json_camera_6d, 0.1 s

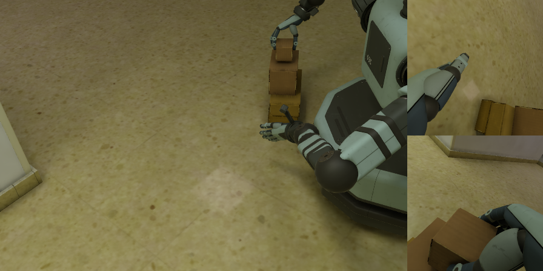R 293 -321 1693, -1 97 25, -98 -6 19, 55, tips 13 7 104, 17 73 105, 3 74 105, -10 74 102. L 244 -61 1477, 15 -63 76, 58 -57 -58, 25, tips 46 -87 62, 23 -120 82, 4 -129 86, -14 -122 82. Camera 1176, -8 -75 -66
{"right": {"position": [0.293, -0.321, 1.693], "rotation": [-0.194, 0.239, -0.951, -0.981, -0.061, 0.185], "gripper": 0.055, "thumb": [0.013, 0.007, 0.104], "index": [0.017, 0.073, 0.105], "middle": [0.003, 0.074, 0.105], "ring": [-0.010, 0.074, 0.102]}, "left": {"position": [0.244, -0.061, 1.477], "rotation": [-0.802, -0.529, -0.278, 0.578, -0.570, -0.584], "gripper": 0.025, "thumb": [0.046, -0.087, 0.062], "index": [0.023, -0.120, 0.082], "middle": [0.004, -0.129, 0.086], "ring": [-0.014, -0.122, 0.082]}}

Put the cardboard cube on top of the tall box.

{"right": {"position": [0.294, -0.318, 1.697], "rotation": [-0.194, 0.238, -0.952, -0.981, -0.061, 0.185], "gripper": 0.040, "thumb": [0.012, 0.022, 0.103], "index": [0.017, 0.064, 0.105], "middle": [0.003, 0.070, 0.105], "ring": [-0.010, 0.072, 0.102]}, "left": {"position": [0.244, -0.061, 1.477], "rotation": [-0.802, -0.529, -0.278, 0.578, -0.570, -0.584], "gripper": 0.025, "thumb": [0.046, -0.087, 0.063], "index": [0.023, -0.120, 0.081], "middle": [0.004, -0.128, 0.086], "ring": [-0.014, -0.121, 0.082]}}
